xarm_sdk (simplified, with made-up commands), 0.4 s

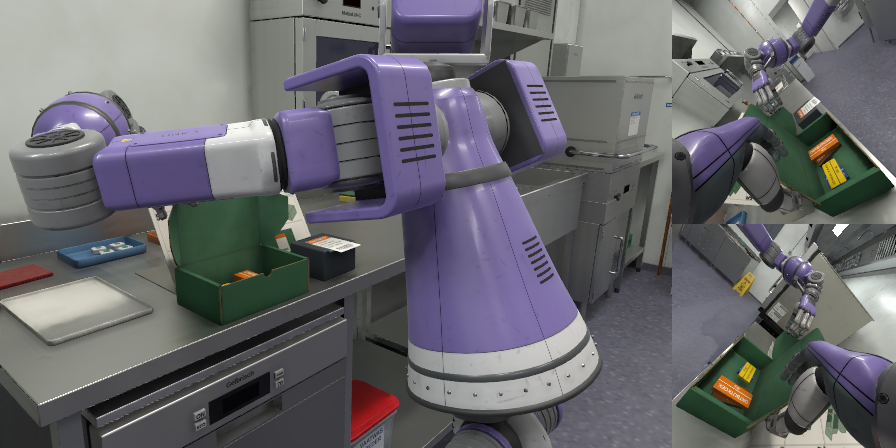R 496 -129 1118, 18 19 -97, 8 98 20, 53, tips 15 13 125, 21 81 125, 4 82 125, -12 79 121. L 496 137 1119, 18 -18 -97, -8 98 -20, 54, tips 16 -13 124, 21 -81 125, 4 -82 125, -12 -79 122. Base. Camera -368 671 1344, 64 -73 -26, -75 -66 1
right.set_servo_cartesian([496.3, -129.1, 1118.4, 168.2, 9.4, 173.6])
right.set_gripper_position(473)
right.move_thumb(15.0, 13.2, 124.6)
right.move_index(20.7, 81.2, 125.1)
right.move_middle(3.9, 82.0, 125.4)
right.move_ring(-12.4, 79.2, 121.5)
left.set_servo_cartesian([495.8, 136.8, 1118.9, -168.3, 9.4, -173.3])
left.set_gripper_position(475)
left.move_thumb(15.7, -12.7, 124.2)
left.move_index(20.8, -80.9, 125.5)
left.move_middle(4.0, -81.8, 125.3)
left.move_ring(-12.4, -79.4, 121.9)
base.move(0.0, 0.0, 0.0)

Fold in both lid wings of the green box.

right.set_servo_cartesian([498.5, -144.4, 1124.9, 165.0, -2.2, 158.9])
right.set_gripper_position(382)
right.move_thumb(15.1, 18.3, 124.6)
right.move_index(20.7, 76.7, 125.1)
right.move_middle(3.9, 77.3, 125.4)
right.move_ring(-12.4, 75.4, 121.5)
left.set_servo_cartesian([497.9, 152.3, 1125.7, -165.2, -2.1, -158.5])
left.set_gripper_position(379)
left.move_thumb(14.7, -17.7, 124.2)
left.move_index(20.8, -74.6, 125.5)
left.move_middle(4.1, -77.1, 125.3)
left.move_ring(-12.4, -75.6, 121.9)
